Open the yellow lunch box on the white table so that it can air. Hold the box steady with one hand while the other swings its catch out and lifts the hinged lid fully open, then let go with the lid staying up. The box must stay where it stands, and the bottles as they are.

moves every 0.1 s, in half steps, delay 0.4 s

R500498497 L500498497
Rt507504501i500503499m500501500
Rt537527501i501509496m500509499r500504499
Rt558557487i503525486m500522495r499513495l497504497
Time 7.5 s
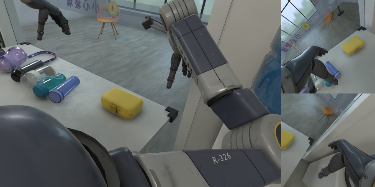C533 R541566377500600501564500577096t515488623i521606624m504606625r487607622l472604602e555551293 L424552424500600500442500419096t515512623i521394624m504394625r487393622l472396602e354551381

Rt551582467i505530479m500539482r497528485l494509493
Rt511588453i505530475m500536479r496531480l490516486
Rt486562463i503516485r496522484l491516485
Rt480532481i501508491m501509491r498512489l493513486
Rl497505493
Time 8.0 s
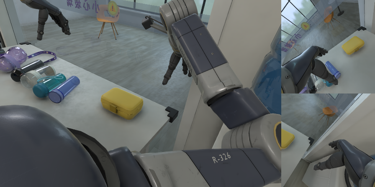C533 R541566377500600501564500577089t551511624i522615620m504616624r487612620l471605602e555551293 L424552424500600500442500419096t515512623i521394624m504394625r487393622l472396602e354551381

Rt492505499i500502497
Rl499502497 Lt507496501i500497499m500499500
Lt537473501i501491496m500491499r500496499
Rt499501498l499503497 Lt558443487i503475486m500478495r498487495l497496497
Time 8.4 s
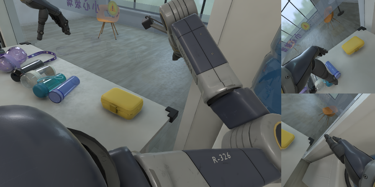C533 R541566377500600501564500577033t563598577i526641600m504652603r483643600l462620589e555551293 L424552424500600500442500419096t515512623i521394624m504394625r487393622l472396602e354551381

Lt551418467i505470479m500461483r496472485l494491493
Rt500501499 Lt511412453i505470475m500464479r496469480l490484486
Rl500502497 Lt486438463i503484485l491484485
Rl500501498 Lt480468481i501492491m501491491r498489489l493487487
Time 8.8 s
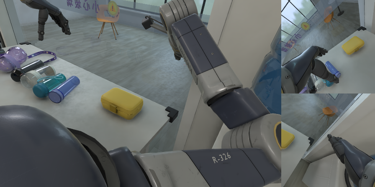C533 R541566377500600501564500577029t556603576i526640601m505653602r483645598l461620589e555551293 L424552424500600500442500419096t527506625i521391623m504391625r487392621l472396602e354551381

Rl500500499 Lt486488493l497495494
R500500497 Lt492495498i500497497l498497496
R494508500503496500500l500500501 L507510493501502499500r500499499
R483520506504490501500 L515526490500504497500
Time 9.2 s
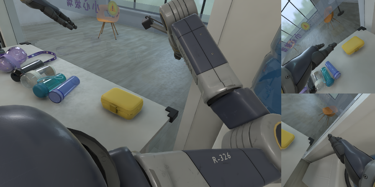C533 R541566377500600501564500577028t556604574i526640601m505653602r483645598l460623586e555551293 L424552424500600500442500419039t570409582i526360601m504350605r483359602l464383593e354551381

R470538513506482500500 L527548484500506497500t499499499i500499498
R459556522508474500500l500500499 L538570478500508494500
R454568527511470500500 L544584476501510493500e507566487
R452572529513470501500 L544588476501510493500i500499499e507570482
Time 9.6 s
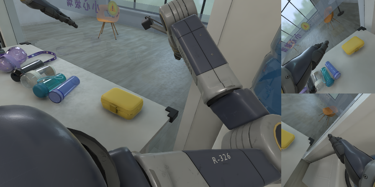C533 R540567378500600502563499578028t556604574i526640601m505653602r483645598l460623584e555551293 L425553424500600500441500419029t556397575i526358599m505347602r482356598l460377585e354552381

R454576530513470501500l500501499 L544592476501510493500i500499499e510570479
R455578531511470503500e486554492 L545594477500510492500e513572473
R456582533510470501500l500502498e483550492 L545598477499510493500i501498497e515574470
R456586536511470500500l499502498e479552493 L545602477500510494500i500499498e517574463
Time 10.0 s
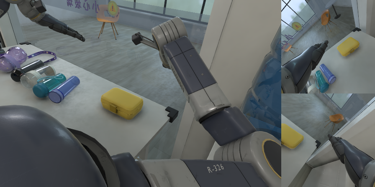C533 R532579383499600507548494588028t556604574i526640601m505653602r483645598l460622586e554561292 L433567420504600500437503422028t555396574i526360601m505347602r482355597l460377585e355563379

R456590536513470501500e476552496 L545604477501510493500e518574456
R458592537513470501500 L545606477501510493500i500497496e519570452
R458596540513470501500l500499500 L545610477501510493500e522566449
R458600543513470501500 L545614477501510493500e524562447
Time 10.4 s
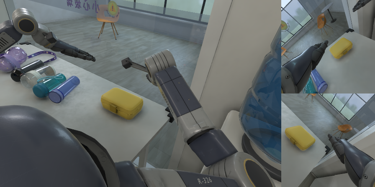C533 R522596390496599514527487596028t556604574i526640601m505653602r483645598l460623585e551573290 L443588416509600499431506427028t555396574i526359600m505347602r482355598l460377585e357579373

R461596543511472500500l501499501 L541610478501510493500i501497496e524552450
R465586538510474501500 L538600481500508494500e524542459
R472572531510480501500 L530582484501506496500e520530469
R482554524507486501500 L523562486501506496500
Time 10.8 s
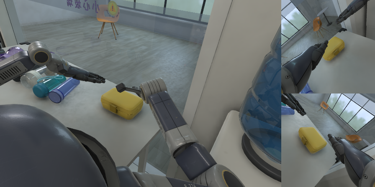C533 R512616400491597521504479598028t556604574i526640601m505653602r483645598l460624584e545583291 L453612411514599498426509433028t555396574i526359601m505347602r482355598l460377585e361594363

R490532513504492501500 L514536491
hold
R500500500501500499500 L500500497
hold
